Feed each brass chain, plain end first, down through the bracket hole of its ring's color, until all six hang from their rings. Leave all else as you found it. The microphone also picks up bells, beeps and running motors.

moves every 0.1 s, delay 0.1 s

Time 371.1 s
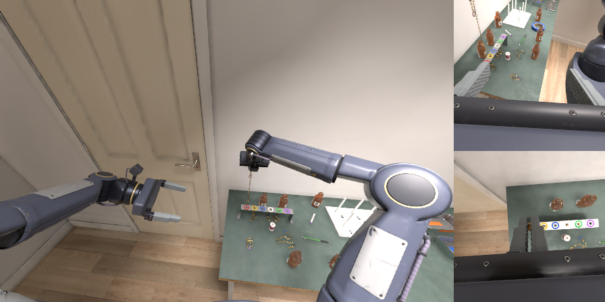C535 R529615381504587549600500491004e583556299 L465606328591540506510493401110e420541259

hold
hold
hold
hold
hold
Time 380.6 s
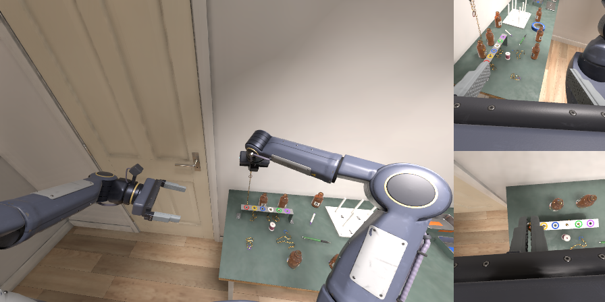C535 R529615381504587549600500491004e583556299 L465606328591540506510493401110e420541259

hold
hold
hold
hold
hold
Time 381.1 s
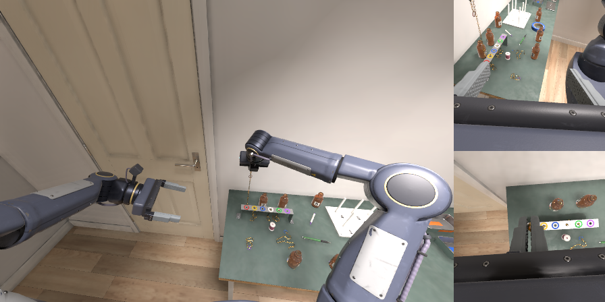C535 R529615381504587549600500491004e583556299 L465606328591540506510493401110e420541259

hold
hold
R500500500
hold
R501500500
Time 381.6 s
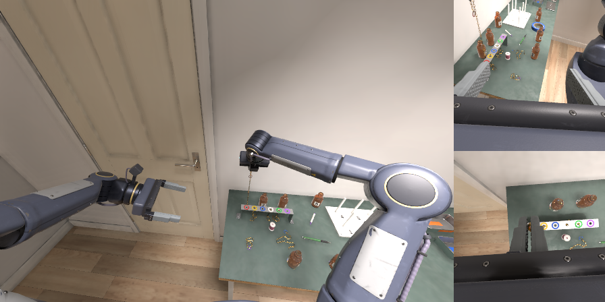C535 R529615381504587549600500491004e583557299 L465606328591540506510493401110e420542259

R501500500
R501501500
R501502500
R501503499
R501504499
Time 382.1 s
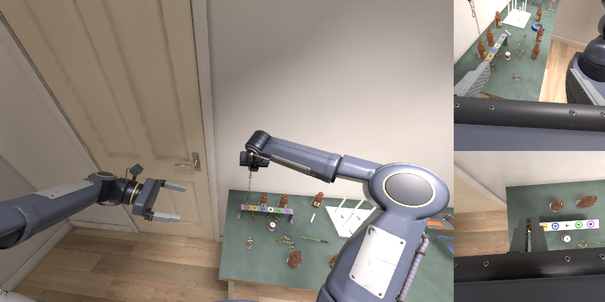C535 R529616382504587549600500491004e583557299 L465606328591540506510493401110e420541259

R500504499
R500505499
R500505499
R500507499
R500508499
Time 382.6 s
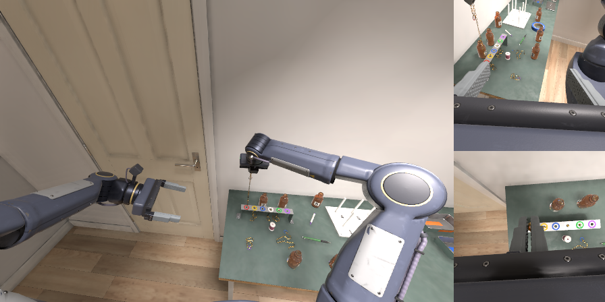C535 R529619382504587549600500491004e584558300 L465606328591540506510493401110e420541259

R500511499
R500513499
R501515498
R501515498
R500509499
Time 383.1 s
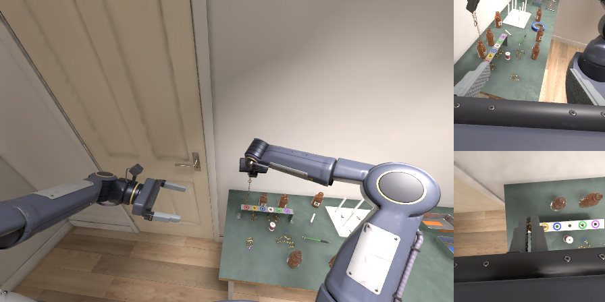C535 R529626382504587549600500491004e584559301 L465606328591540506510493401110e420541259

R500503499
hold
hold
hold
hold
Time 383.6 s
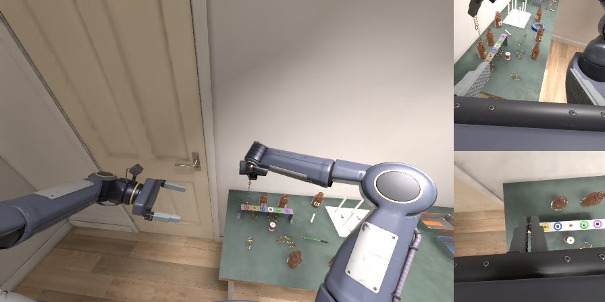C535 R529628382504587549600500491004e584559302 L465606328591540506510493401110e420541259

hold
hold
hold
hold
hold
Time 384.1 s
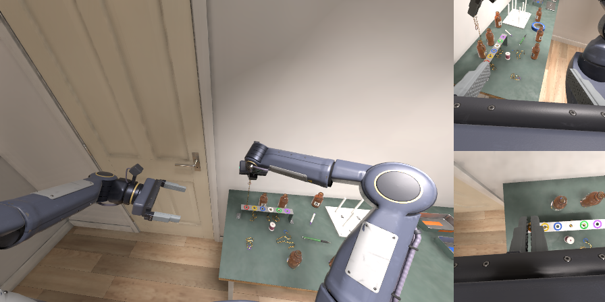C535 R529627382504587549600500491004e584559302 L465606328591540506510493401110e420541259

R500506499
R500515499
R500527499
R500536499e502514514
R500546499
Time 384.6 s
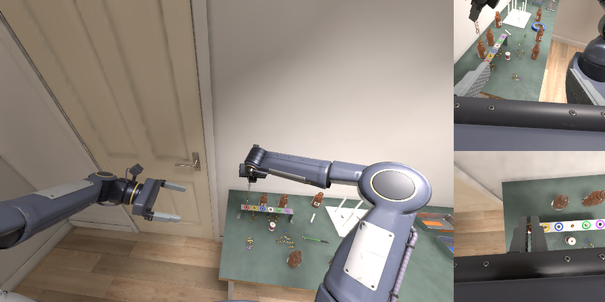C535 R529635382504587549600500491004e584562305 L465606328591540506510493401110e420542259

R501551498
R500554497
R498554496
R496548493
R495542491e496521519
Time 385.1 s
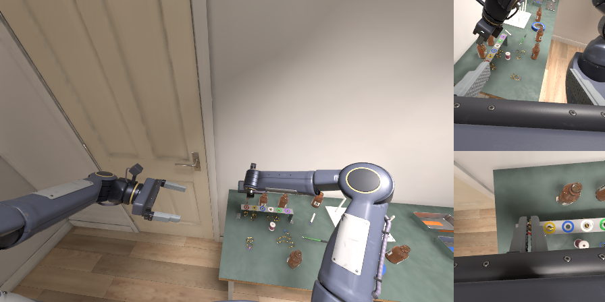C535 R529662381504587549600500491004e582572316 L465606328591540506510493401110e420541258

R496530493
R499520496
R500510499
hold
hold
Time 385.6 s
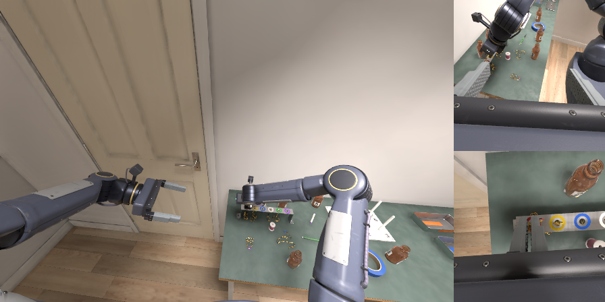C535 R527674379504587549600500491004e581578320 L465607328591540506510493401110e420541259

hold
hold
hold
hold
hold
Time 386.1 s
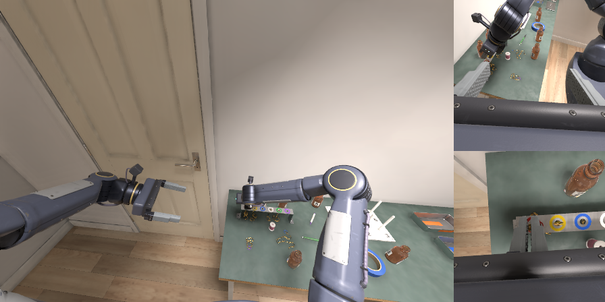C535 R527674379504587549600500491004e581578320 L465606328591540506510493401110e420541259

hold
hold
hold
hold
hold
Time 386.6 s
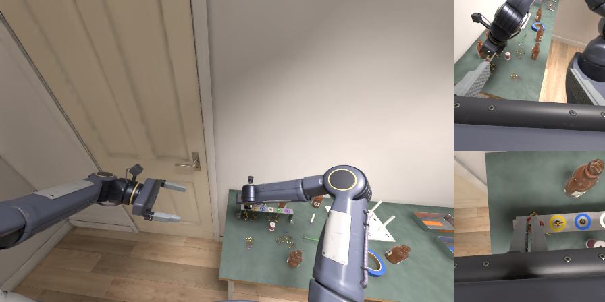C535 R528674379504587549600500491004e581578320 L465606328591540506510493401110e420541259

hold
hold
hold
hold
hold
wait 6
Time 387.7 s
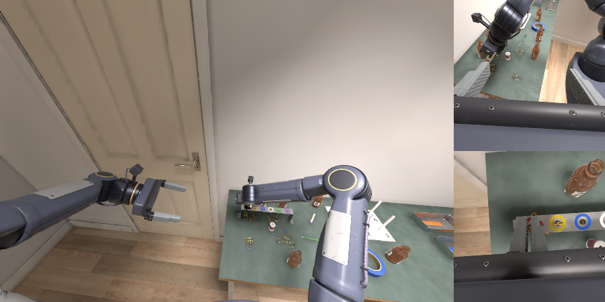C535 R528674379504587549600500491004e581578320 L465606328591540506510493401110e420541259

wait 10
R500499499500500500520
hold
hold
hold
hold
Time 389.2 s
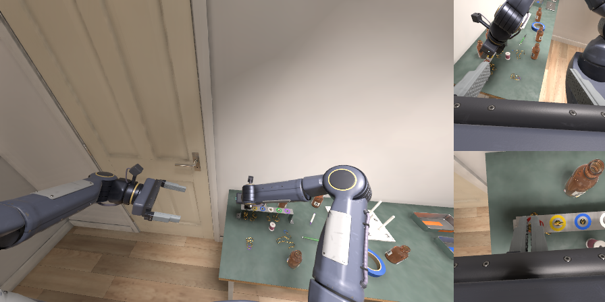C535 R527674379504587549600500491016e581578320 L465606328591540506510493401110e420541259

hold
hold
R504496497500499500500
R508491495500498500500
R518491491499497500500
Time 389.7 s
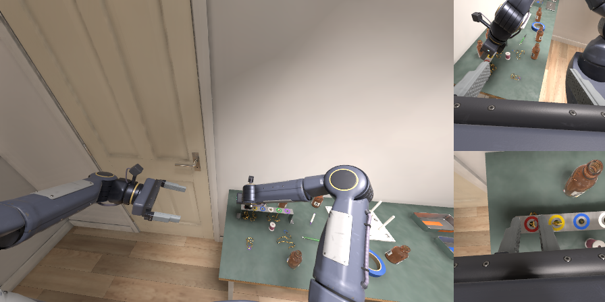C535 R529673378504587549600500493024e583576318 L465607328591540506510493401110e420541259

R530497486499496500500
R540505482499494500500
R545510479499493500500
R545514479498493500500
R545516479498494500500e527500476
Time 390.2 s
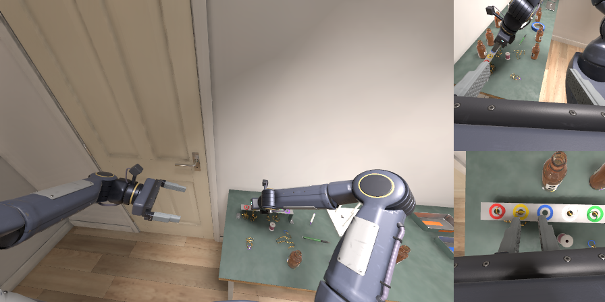C535 R548675370499588547600500503024e595571306 L465606328591540506510493401110e420541259

R545518479498494500500
R544520479499494500500
R544522479499493500500
R542524479498493500500
R539525481498494500500
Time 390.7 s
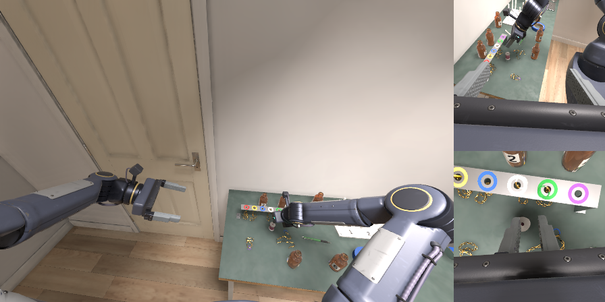C535 R571686359493590544599500514024e606573296 L465606328591540506510493401110e420541259

R534526484499495500500
R526524487
R517521491
R508513496
R503506498
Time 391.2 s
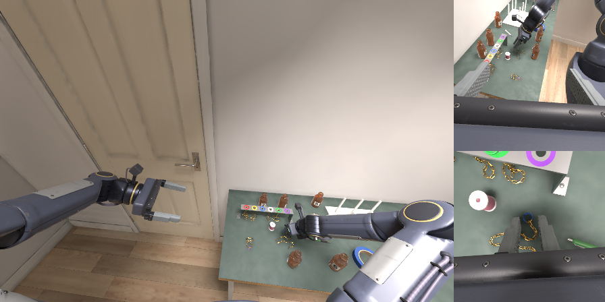C535 R580697354491590543598501520024e612580293 L463606327591540507511493401110e419541257

hold
hold
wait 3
R499499500
hold
hold
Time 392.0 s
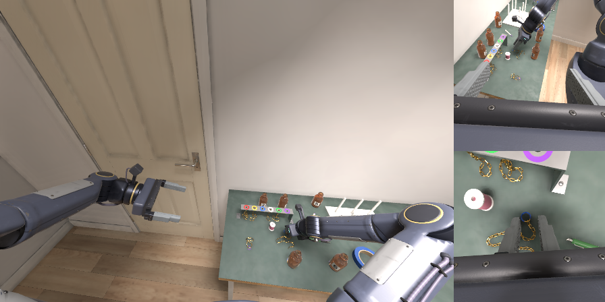C535 R580698354491590543598500520024e612581293 L463606327591540507511493401110e419541257

R500500499
R500506499
R500512499
R499517499
R499516499
R500512499
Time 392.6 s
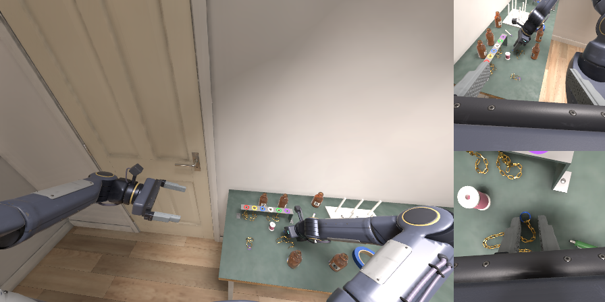C535 R580703354491590543598500520024e616588293 L463606327591540507511493401110e419541257

R500506499
R500502499
hold
hold
R500500499500500499476
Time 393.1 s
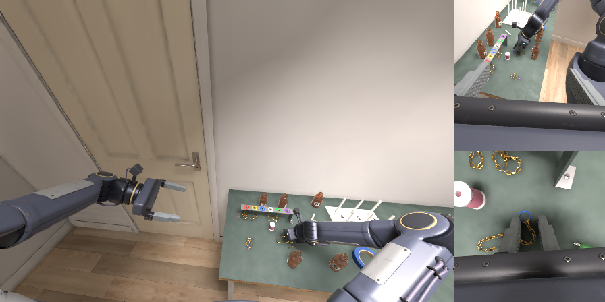C535 R580706354491590543598500520024e617591294 L463606327591540507511493401110e419541257

hold
hold
hold
hold
R500500500
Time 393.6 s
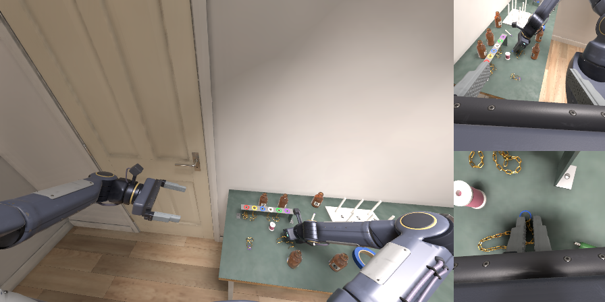C535 R580707353492590543598500519004e617591293 L463607327591540506510493401110e419542257

hold
hold
R500498500
R500491500
R499481499
R498469498
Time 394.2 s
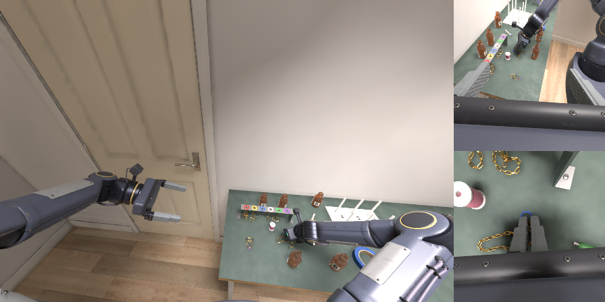C535 R583702354492590543598500518004e617585293 L465605329591540506509493401110e420540259

R499459497
R499453495500503500500e468447489
R499448494500507500500e462444484
R498448493500509500500e465451477
R498447494500508500500e474460469
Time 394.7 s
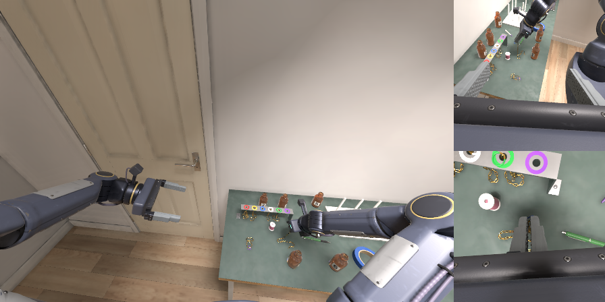C535 R582680352495590543599500512004e601559285 L465605328591540506509493401110e420540259

R498449493500508500500
R499449493500509501500
R499453494499508501500
R499457496499507500500
R499463497500506500500
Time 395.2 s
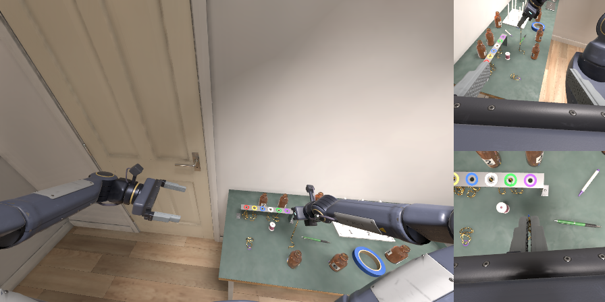C535 R579656350501590544600500499004e590547268 L463606327591540507511493401110e419541257

R499467498500506501500
R500466498500506501500
R500464499500506500500
R501459499500507500500
R501452500500508500500
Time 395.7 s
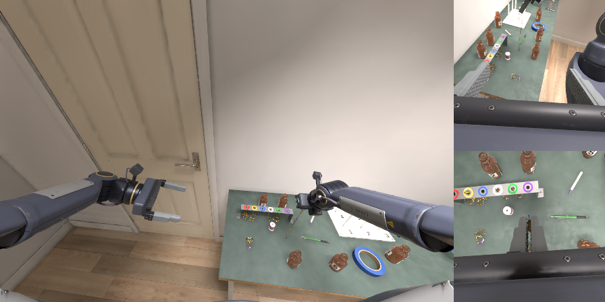C535 R580638348505590543599500488004e579542256 L463607327591540506510493401110e419542257

R501451499500508500500
R501453499500507500500
R501463499500506500500
R501473499500505500500
R501486499
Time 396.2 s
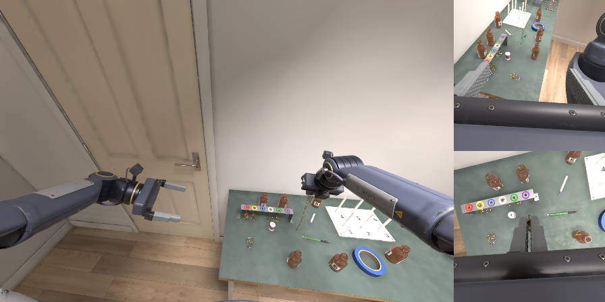C535 R580616348511590542597500475004e570539249 L463607327591540506510493401110e419542258

hold
hold
hold
hold
hold
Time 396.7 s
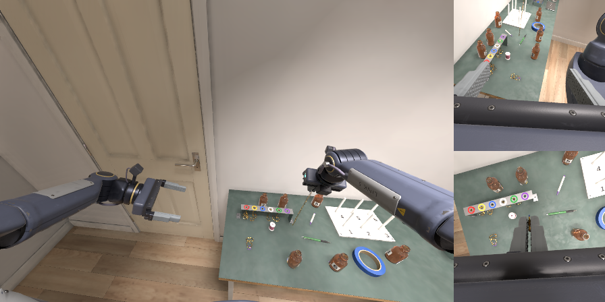C535 R580614348511590542597500474004e570539249 L463607327591540506510493401110e419542258

hold
hold
hold
hold
hold
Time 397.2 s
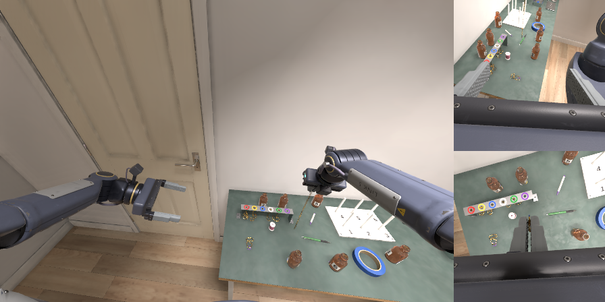C535 R580614348511590542597500474004e570539249 L463607327591540506510493401110e419542258

hold
hold
hold
hold
hold
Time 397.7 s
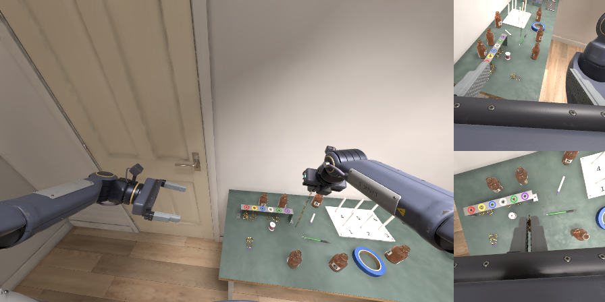C535 R580614348511590542597500474004e570539249 L463607327591540506510493401110e419542258

hold
hold
hold
hold
hold
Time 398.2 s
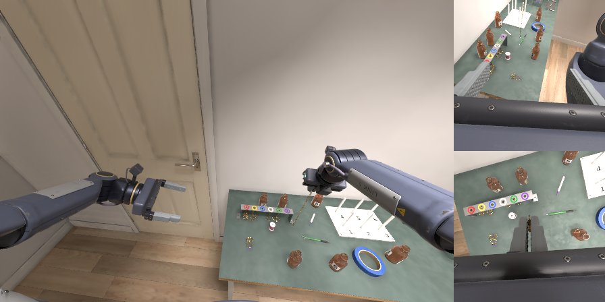C535 R580614348511590542597500474004e570539249 L463607327591540506510493401110e419542258

hold
hold
hold
hold
hold
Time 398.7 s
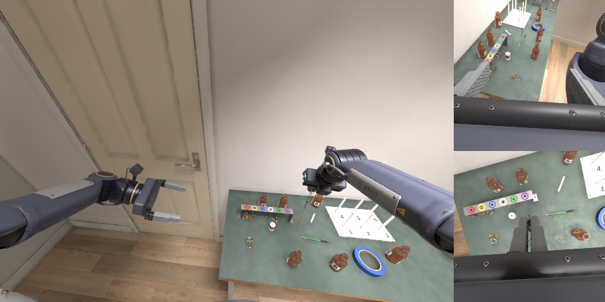C535 R580614348511590542597500474004e570539249 L463607327591540506510493401110e419542258

hold
R496499503
R490499507
R485499512501500500500
R483499516
